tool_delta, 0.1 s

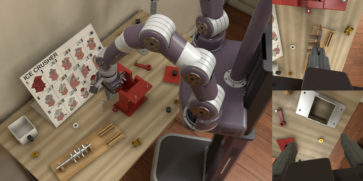R 91 1092 1258, 0 100 0, 18 0 98, 94. L -108 1120 744, -1 100 -3, 69 -2 -72, 3. Base. Camera 1364, 0 83 56, 100 0 0

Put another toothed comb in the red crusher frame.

R500500500500500500500 L549495474499498500497 B500500500
